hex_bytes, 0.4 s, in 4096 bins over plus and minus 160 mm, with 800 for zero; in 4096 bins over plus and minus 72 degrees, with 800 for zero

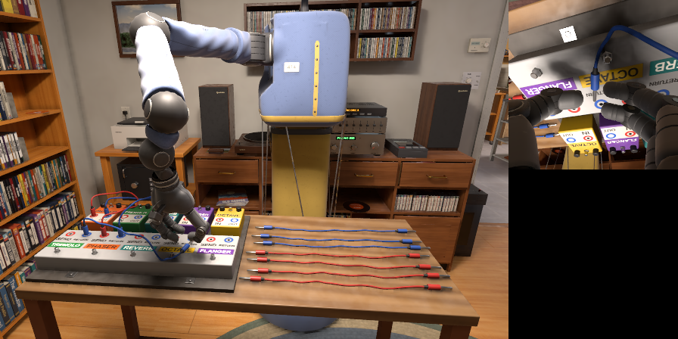R -192 440 722, 10 97 24, -92 1 38, 23, tips 0 -24 158, 15 21 160, -15 21 160. Base. Camera 537, 0 33 95, 100 1 0

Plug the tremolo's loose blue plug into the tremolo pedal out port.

8218147F77E080679BDB98007ED81A80083481C800827818800800800
